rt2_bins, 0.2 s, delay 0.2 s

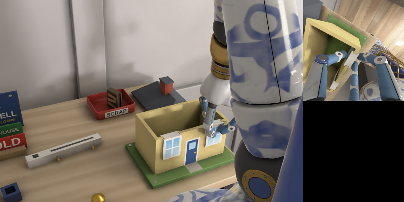R 344 -172 103, 6 -3 -100, -99 15 -7, 26, tips 0 -28 147, 14 11 144, -12 11 145. Camera -135 331 597, 70 -47 -53, -55 -84 2

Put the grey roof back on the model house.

0 128 128 128 128 128 128 175 128 128 128 129 128 128 127 128 128
